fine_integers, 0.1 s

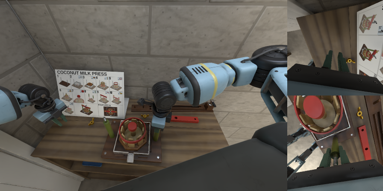R 372 -153 157, 0 1 -100, 87 -50 0, 25. L 563 308 109, 0 1 -100, 73 -68 -1, 18. Base. Head -16 45. Camera 145 -22 618, 68 -19 -71, -27 -96 0
37185,-15348,15698,-27167,-15696,-57,2496,56305,30794,10941,-28710,-12550,-36,1838,0,0,0,-2782,7845

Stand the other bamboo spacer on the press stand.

37091,-15320,15798,-27169,-15691,-59,4196,56293,30796,10956,-28711,-12552,-39,1838,7,1,1,-2779,7843
